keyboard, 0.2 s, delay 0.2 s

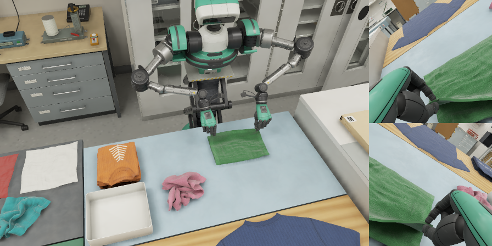R 146 1199 1101, 14 99 -8, 18 -10 -98, 0, tips 16 38 123, 16 55 124, 7 45 62, -10 43 56, -22 42 51. L 388 1200 1136, -10 99 -12, -19 10 98, 0, tips 16 -37 124, 17 -54 124, 7 -45 63, -10 -43 56, -22 -42 51. Base. Camera 2077, 0 71 70, 100 1 0

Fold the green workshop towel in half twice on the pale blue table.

R> d2 r15 s15 L> d2 r15 s14
